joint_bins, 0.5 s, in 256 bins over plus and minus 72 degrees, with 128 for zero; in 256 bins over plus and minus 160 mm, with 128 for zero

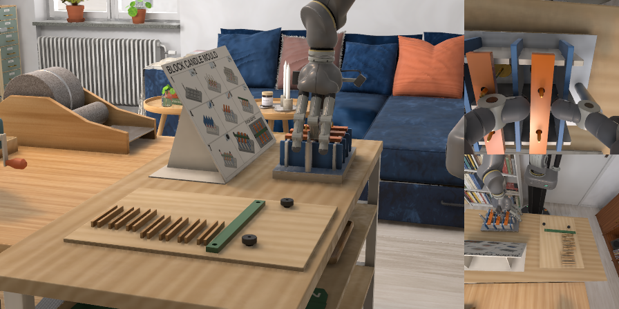R joints 19 23 -1 118 -8 46 -133, 500 -151 869, 1 3 -100, -14 99 3, 21, tips 0 -24 158, 30 95 176, 0 20 160, -30 95 176. Torso joints 697. Camera -26 1428 1264, 41 -87 -26, -90 -43 -1

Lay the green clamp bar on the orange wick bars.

125 120 127 127 124 138 133 37 128 129 128 128 142 121 128 128 128 128 143 119 128
